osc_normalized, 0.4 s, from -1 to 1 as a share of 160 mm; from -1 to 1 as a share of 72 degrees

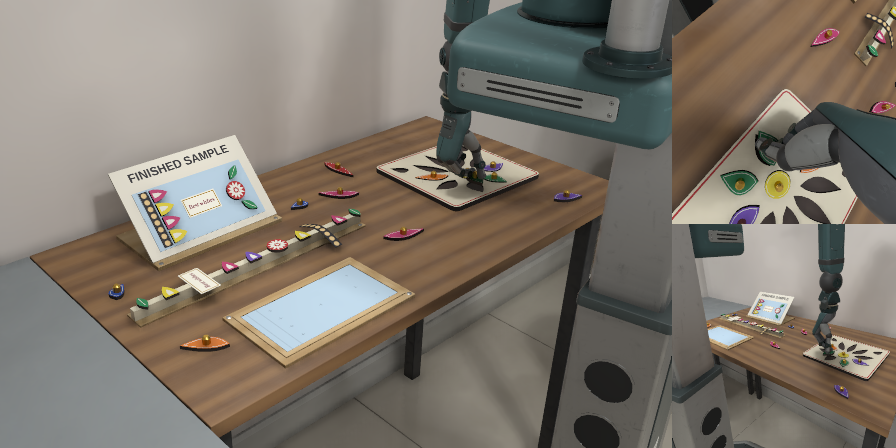R 322 -309 41, -18 -57 -80, 23 77 -60, 0, tips 45 46 119, 21 45 120, 5 40 64. Base. Camera -256 961 671, 51 -72 -48, -82 -58 0

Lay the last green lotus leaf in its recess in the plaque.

[0.011, -0.032, -0.014, -0.007, -0.001, 0.009, 1.00, 0.000, 0.000, 0.000, 0.000, 0.000, 0.000, 0.000, 0.000, 0.000, 0.000, 0.000, 0.000]
